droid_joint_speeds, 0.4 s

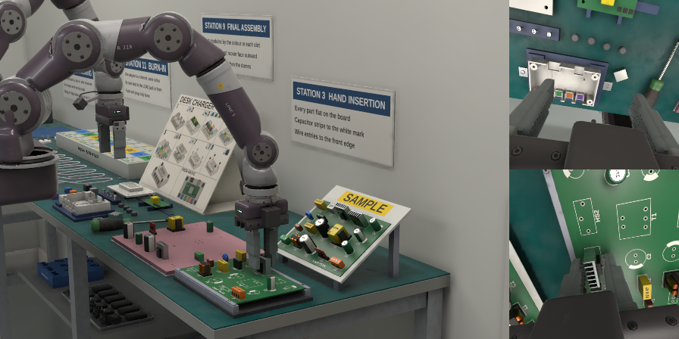R joints 27 48 25 76 0 30 63, 460 -392 37, 0 0 -100, -100 0 0, 26. L joints 16 28 12 110 0 30 -16, 418 290 155, 0 0 -100, 0 -100 0, 94. Torso joints 764. Base. Camera -356 -1762 555, 49 84 -21, 86 -51 -1

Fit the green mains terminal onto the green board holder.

[0.00, -0.02, 0.00, 0.01, 0.00, 0.01, 0.00, 0.67, 0.00, 0.00, 0.00, 0.00, 0.00, 0.00, 0.00, 0.00, 0.000, 0.000, 0.000, 0.000]
